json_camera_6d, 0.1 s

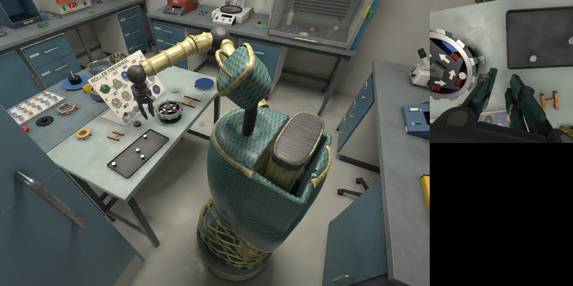R -370 -165 1127, -2 67 74, -78 46 -44, 28. Base. Camera 837, 2 -68 -74
{"arm": {"position": [-0.370, -0.165, 1.127], "rotation": [0.631, 0.581, -0.515, -0.776, 0.456, -0.436], "gripper": 0.028}, "base": [0.000, 0.000, 0.000]}

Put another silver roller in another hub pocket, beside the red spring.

{"arm": {"position": [-0.394, -0.127, 1.100], "rotation": [0.714, 0.530, -0.457, -0.699, 0.516, -0.495], "gripper": 0.028}, "base": [0.000, 0.000, 0.000]}
